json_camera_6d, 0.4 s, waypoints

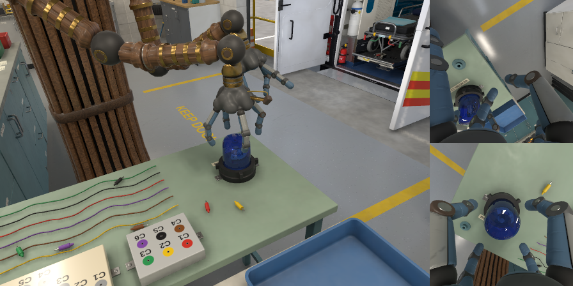R 69 -25 1000, 8 85 53, -95 22 -22, 141, tips 0 -80 179, 80 1 179, 0 81 179, -80 0 179. L 177 -182 1145, 41 86 31, 70 -52 50, 30, tips 0 24 179, 146 0 158, 0 -25 179, -146 0 157. Camera 667, -7 -84 -53
{"right": {"position": [0.069, -0.025, 1.000], "rotation": [0.300, 0.486, -0.821, -0.951, 0.224, -0.215], "gripper": 0.141, "thumb": [0.000, -0.080, 0.179], "index": [0.080, 0.001, 0.179], "middle": [0.000, 0.081, 0.179], "ring": [-0.080, 0.000, 0.179]}, "left": {"position": [0.177, -0.182, 1.145], "rotation": [-0.588, -0.014, 0.808, 0.696, -0.518, 0.498], "gripper": 0.030, "thumb": [0.000, 0.024, 0.179], "index": [0.146, 0.000, 0.158], "middle": [0.000, -0.025, 0.179], "ring": [-0.146, 0.000, 0.157]}}

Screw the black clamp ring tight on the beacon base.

{"right": {"position": [0.026, -0.068, 0.983], "rotation": [0.360, 0.420, -0.833, -0.915, 0.333, -0.228], "gripper": 0.145, "thumb": [0.000, -0.082, 0.179], "index": [0.082, 0.001, 0.179], "middle": [0.000, 0.083, 0.179], "ring": [-0.082, 0.000, 0.179]}, "left": {"position": [0.177, -0.181, 1.144], "rotation": [-0.578, -0.020, 0.816, 0.705, -0.516, 0.486], "gripper": 0.029, "thumb": [0.000, 0.023, 0.178], "index": [0.146, 0.000, 0.158], "middle": [0.000, -0.024, 0.178], "ring": [-0.146, 0.000, 0.158]}}
